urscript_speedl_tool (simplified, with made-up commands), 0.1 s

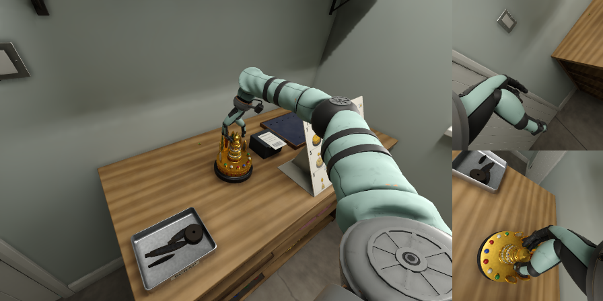R 62 416 591, 34 94 2, -94 34 -5, 33, tips 13 17 104, 20 62 105, 5 62 105. L -493 255 49, 0 100 0, 43 0 -90, 46, tips 13 1 104, 13 -80 105, 5 -37 62. Base. Head -35 35. Camera 593, 3 63 77, 100 -5 0

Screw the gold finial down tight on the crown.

right: speedl(in_tool([-0.001, 0.002, 0.004, 0.01, -0.73, -2.06]), a=5)
right: rq_move(150)
right: set_thumb([0.000, 0.000, 0.000])
right: set_index([0.000, 0.000, 0.000])
right: set_middle([0.000, 0.000, 0.000])
left: speedl(in_tool([0.000, 0.000, 0.000, 0.00, 0.00, 0.00]), a=5)
left: rq_move(108)
left: set_thumb([0.000, 0.000, 0.000])
left: set_index([0.000, 0.000, 0.000])
left: set_middle([0.000, 0.000, 0.000])
set_base([0.000, 0.000, 0.00])
set_head([0.00, 0.00])
